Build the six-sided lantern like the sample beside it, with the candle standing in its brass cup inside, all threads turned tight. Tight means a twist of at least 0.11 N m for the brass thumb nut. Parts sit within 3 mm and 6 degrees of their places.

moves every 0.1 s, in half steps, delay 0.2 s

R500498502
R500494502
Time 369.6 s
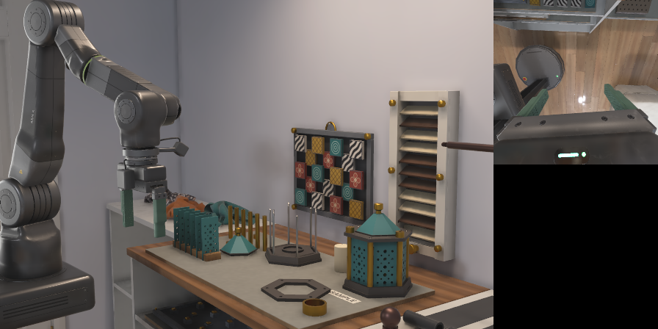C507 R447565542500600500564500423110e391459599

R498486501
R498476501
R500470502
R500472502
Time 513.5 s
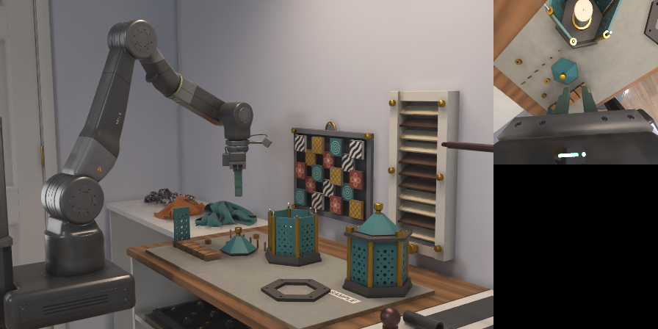C507 R489575693500600499502499400023e423465654

R411510557502468500500
R411512557500468502500
R411512557500468502500
R417514555502470500500
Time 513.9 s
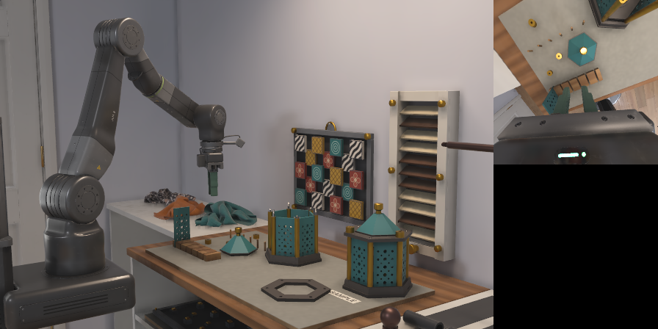C507 R470577707501600500527500404023e414463657

R426516546502472500500
R442518536500478500500
R459520525500486500500
R478520513501492502500
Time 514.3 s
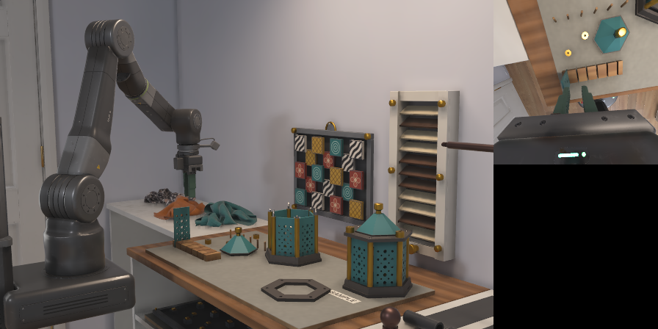C507 R451580719501600500548499413023e408463662

R493518503
R500510498
R501502496
hold
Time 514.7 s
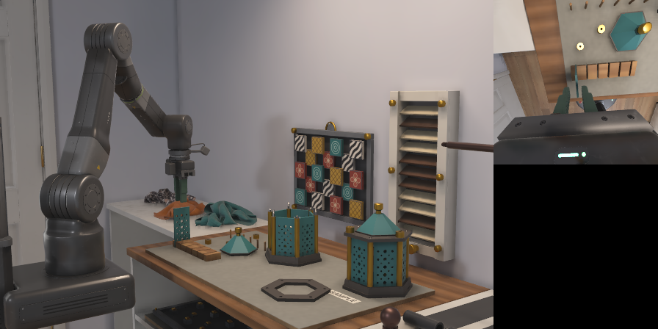C507 R446585723500600500555500416023e407465666

hold
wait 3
R501500496
hold
hold
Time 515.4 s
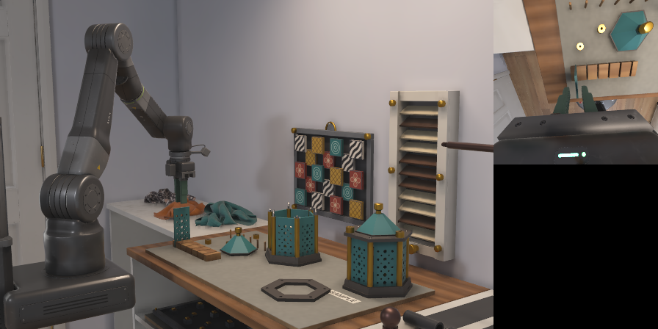C507 R446585723500600500555500416023e407465666

hold
R499512496
R497524495
R499534498
R499538498
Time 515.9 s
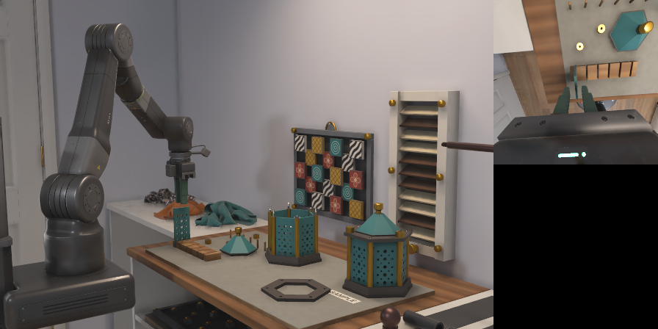C507 R446586722500600500555500416023e407465666

R500530498
R500518498
R499508498
hold
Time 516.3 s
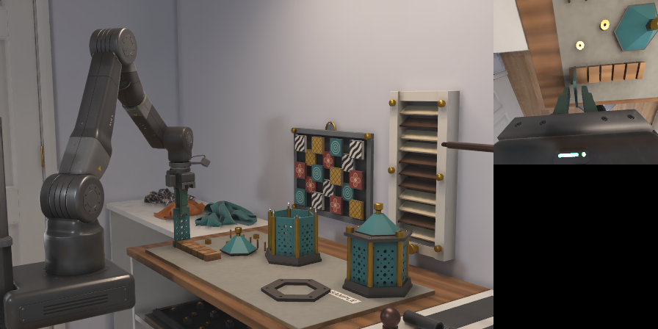C507 R446594722500600500555500416023e409468671

hold
R500498498
R500498498500502500478
hold
hold
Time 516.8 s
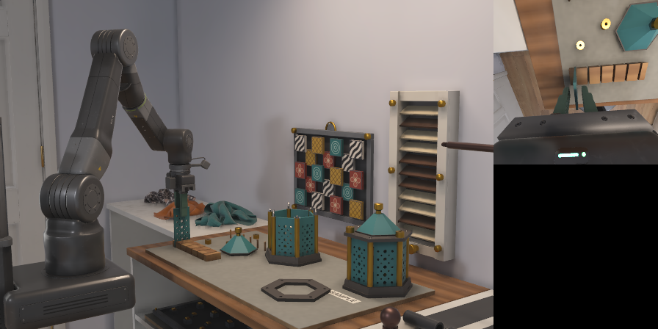C507 R446595722500600500555500416023e409468672

hold
R500496498
R500486498
R499472498
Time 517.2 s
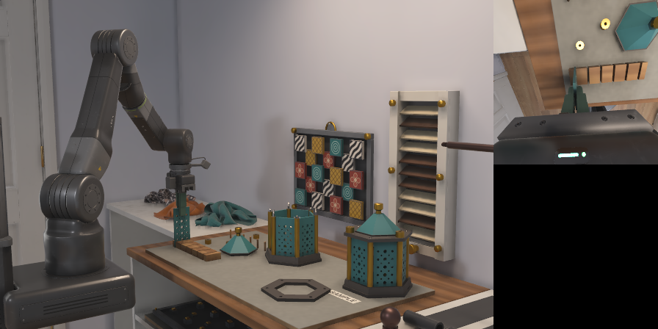C507 R446595722500600500554500416004e409468672

R499458496
R503448495500498500500
R520448486500490500500
R538454476500482500500
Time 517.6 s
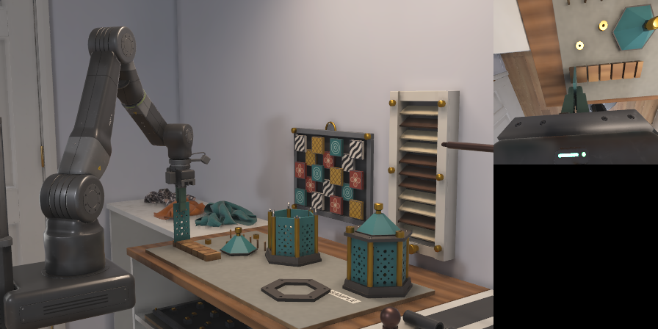C507 R446590722500600500554500416004e408466668

R558456462500474500500
R572456453500466500500
R580456449500462498500
R580458449500462498500
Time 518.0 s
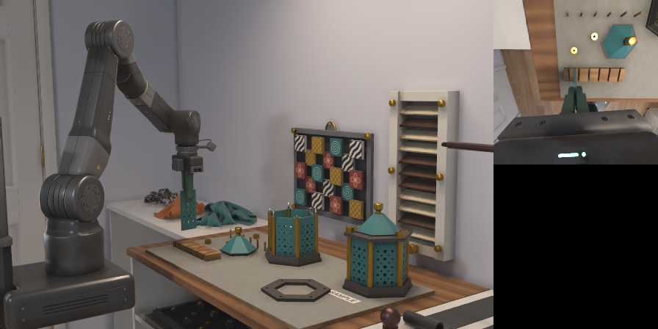C507 R454580717500600500564500423004e409463661

R582458449498462500500
R582460447498462500500
R582462447500460498500
R582462449500460498500
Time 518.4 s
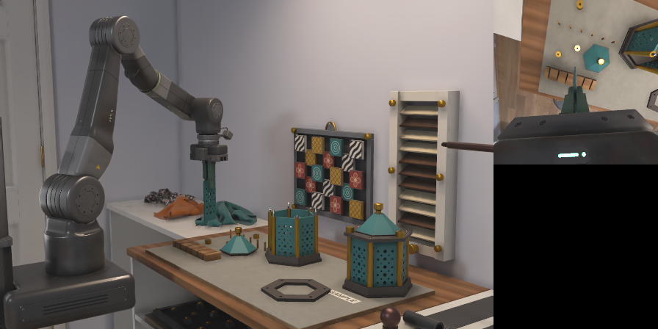C507 R472570706500600500584500445004e414462654

R582464449498462500500
R582466449498462500500
R580468449500460500500
R577470450500462498500
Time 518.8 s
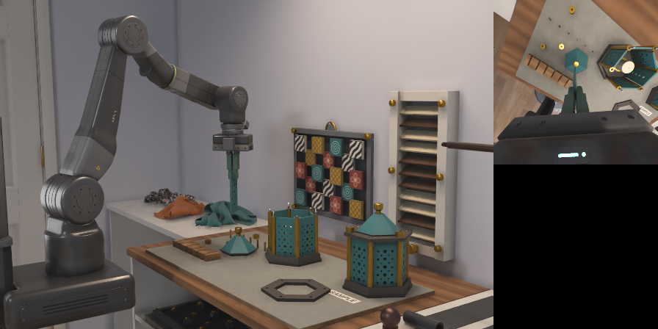C507 R490562695500600500596500472004e420463651

R568474456500468498500
R556484464500472500500
R536506476500480500500
R520532486500490498500
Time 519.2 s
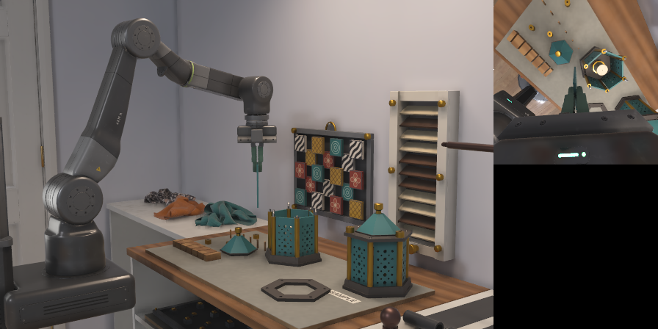C507 R507556685500600500600500500004e428465649

R505562495
R499584498
R498590500
R498580500
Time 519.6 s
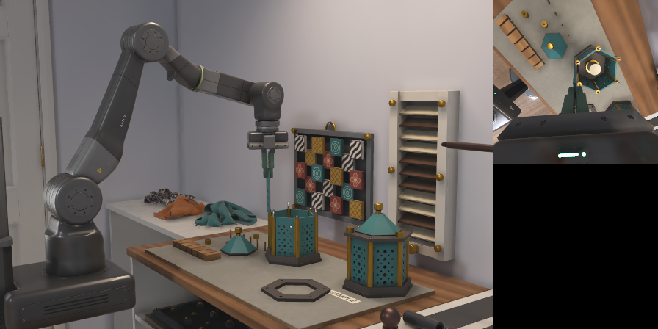C507 R513563681500600500600500509004e434467650

R498564500500500500500
R498550500
R498534500
R499520498
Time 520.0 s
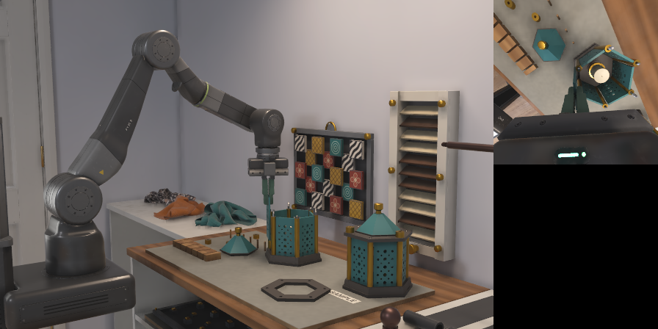C507 R513581681500600500600500509004e440472654

R499506498
R498500500
hold
hold
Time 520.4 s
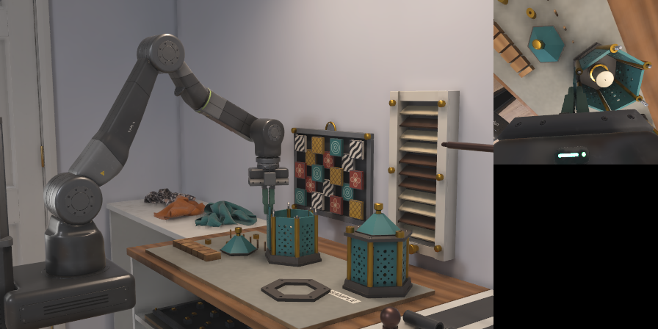C507 R513586681500600500600500509004e442474655

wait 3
R498498500
hold
hold
R500500500
R504502501
R506504501
R506504499
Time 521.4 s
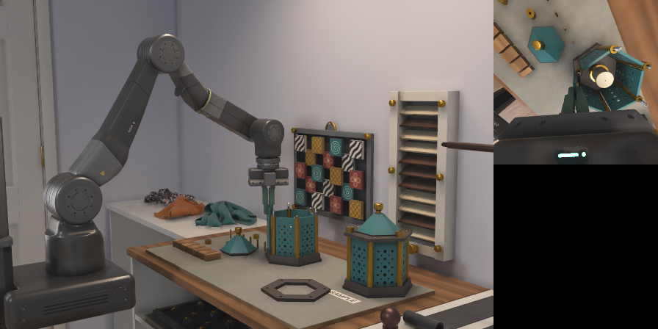C507 R513587681500600500600500509004e442474655

R506504499
R506506501
R502508500
R500508500
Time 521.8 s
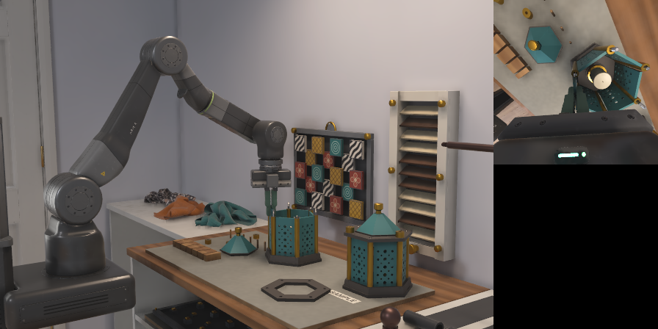C507 R515588682500600500600500509004e444475656

R498508500
R498510500
R499510498
R499510498
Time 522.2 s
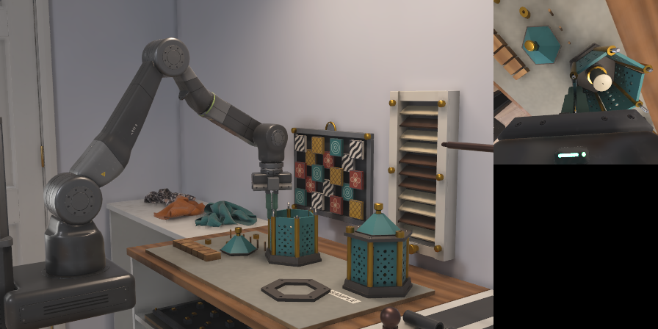C507 R515590682500600500600500509004e445476657

R498508500
R498506500
R498502500
hold
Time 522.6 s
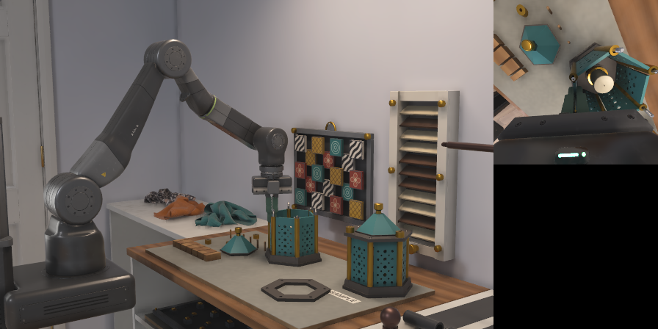C507 R515593682500600500600500509004e446477657

hold
R498498500500500500519
hold
hold
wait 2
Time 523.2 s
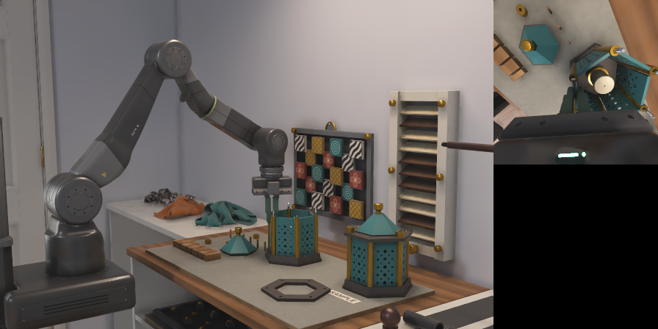C507 R515593682500600500600500509018e446477657

hold
hold
hold
hold
